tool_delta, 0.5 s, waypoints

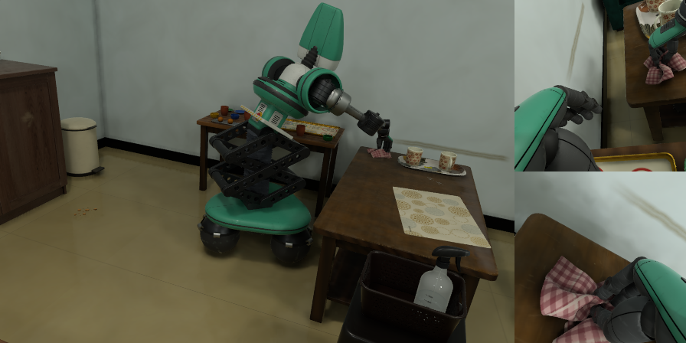R 761 702 2139, -1 100 1, 57 0 82, 0, tips 17 50 121, 23 60 128, 3 47 123, -12 47 121, -28 49 109. L 523 503 2360, 0 97 -24, -100 0 0, 88, tips 15 5 125, 21 -99 126, 4 -98 125, -12 -99 122, -28 -99 105. Base. Camera 1183, 3 38 93, 100 -8 0

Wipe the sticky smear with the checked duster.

R528456504500500500500t503527483i496469486m502495496l500500500 L499499500500500500501t500500500i500500499m500500500r500499500 B500500500
